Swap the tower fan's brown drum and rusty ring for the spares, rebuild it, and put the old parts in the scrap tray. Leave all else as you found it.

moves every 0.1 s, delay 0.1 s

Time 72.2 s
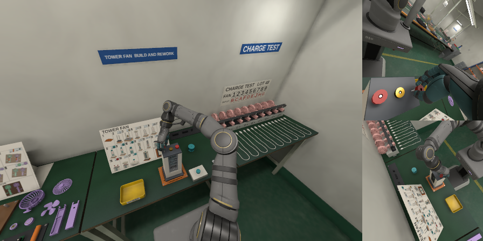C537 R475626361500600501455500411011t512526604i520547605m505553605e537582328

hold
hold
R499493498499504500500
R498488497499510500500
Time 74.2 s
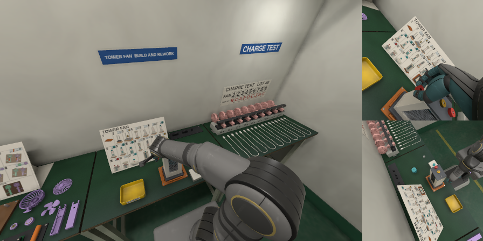C537 R464636346501600500465501594011t513526604i520547605m505553605e525551275

R492563491501519501500
R494565492501514501500
R495565493500511501500
R495565494500510501500
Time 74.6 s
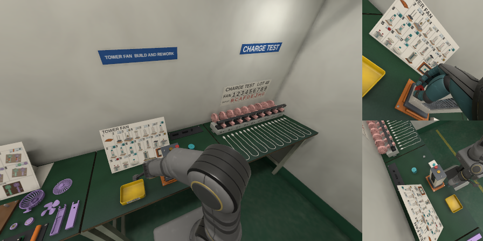C537 R462655343500600500483500599011t513526604i520547605m505553605e514552282

R495564495500509501500
R496562495500509500500
R497556496500508501500
R498543497
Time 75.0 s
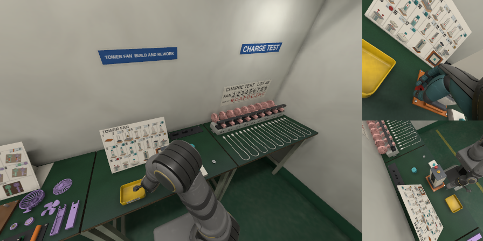C537 R460680341501600500495500600011t513526604i519547605m505553605e492563294

R499530498501503501500
R500521499
R500516500500501500500t500508498i500498500m500493498
hold
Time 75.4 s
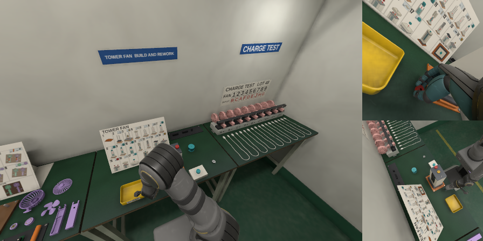C537 R460690340500600500498500600012t513526604i520547605m505553605e485569298

hold
Rm500493497
hold
hold
Rt500506498i499499499m500495498
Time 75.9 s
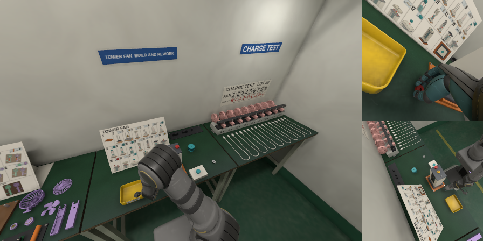C537 R460691340500600500498500600012t513525604i520547605m506552605e484570298

Rt500502500i500499500m500499500
Rt500499500i500501500m500501500
Rt500499500i500502500m500501500
Rt500498500i500503500m500502500
Rt500498500i500503500m500503500
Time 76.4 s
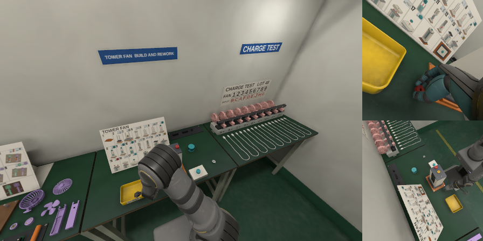C537 R460691340500600500498500600015t512523605i520548605m506554606e484570298

Rt500494500i500509500m500506500
Ri500511500m500506500
Rt500497500m500504500
hold
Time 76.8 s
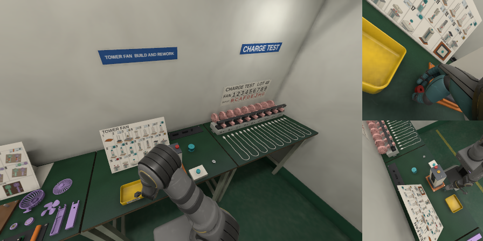C537 R460691340500600500498500600028t512518605i520558605m506560606e484570298

hold
hold
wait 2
R500487500t500499500
R501472501
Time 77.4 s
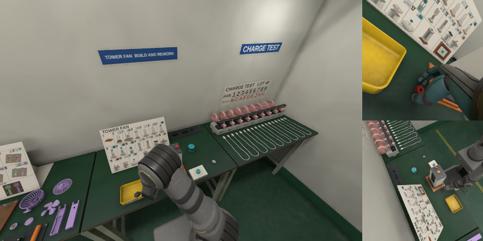C537 R460690340500600500498500600030t512518605i520561605m506561606e485569298

R502455501
R503444502501501501500
R505437503502502501500
R506435504502503501500
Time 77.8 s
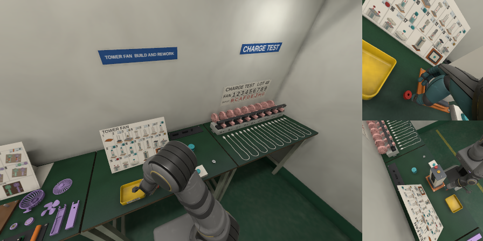C537 R460672341499600501499499600031t512517605i520561605m506561606e498559290

R507435505502504500500
R508435506502504500500
R508435506502504501500
R508435507502505501500
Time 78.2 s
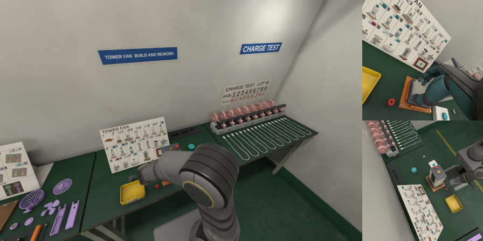C537 R463649343498600504504496600031t512517605i520561605m506561606e514552281

R509436508503506501500
R511440509504508501500
R513453510506511502500
R515469511508515503500
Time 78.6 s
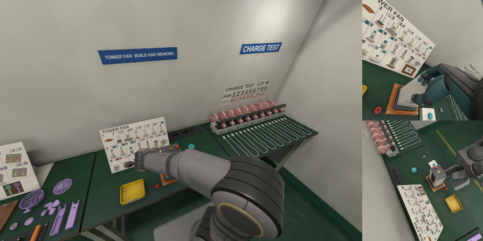C537 R466628345496600509513491599031t512517605i520561605m506561606e525551273

R518486515511522504500
R522496518513530505500
R524500520515538505500
R525500521515543506500
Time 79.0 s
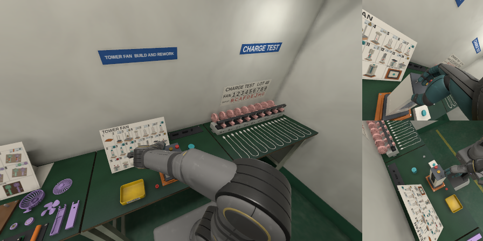C537 R473625351497597524545480587031t512517605i520561605m506561606e523551274

R523499520513546506500
R522498520509548506500
R521497519504549506500
R520497519499549507500
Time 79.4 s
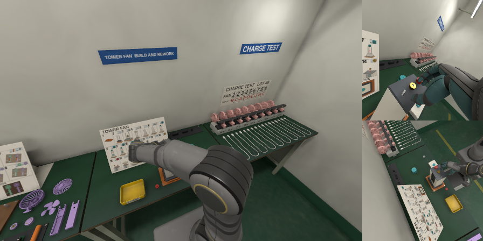C537 R480624358505593535582476552031t512517605i520561605m506561606e515552281

R520497519494548508500
R520497520490547510500
R520498520486544513500
R518498518483541515500
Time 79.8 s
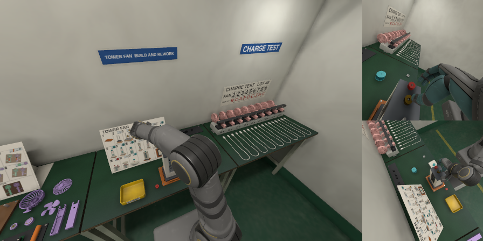C537 R488623364512597519599489493031t512517605i520561605m506561606e504558296

R515498515485533514500
R511498511488524512500
R507499506493514507500
R504500503496507504500
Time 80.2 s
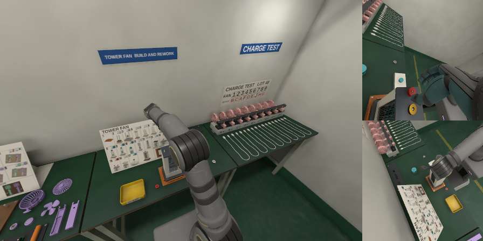C537 R492623368501600501592499462031t512517605i520561605m506561606e503564306

hold
hold
hold
R501499500
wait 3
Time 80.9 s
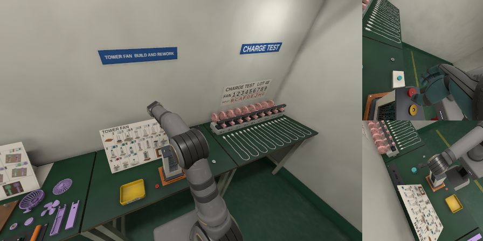C537 R492623368500600500592500460031t512517605i520561605m506561606e503564307

R501506500500501500500
R501512499
R501516499
R500516499
R500514499
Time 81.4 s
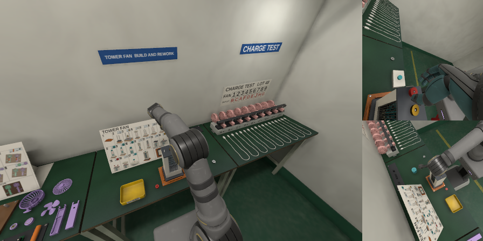C537 R493627367500600500591500459031t512517605i520561605m506561606e503565308

R500513500
hold
hold
R501501500
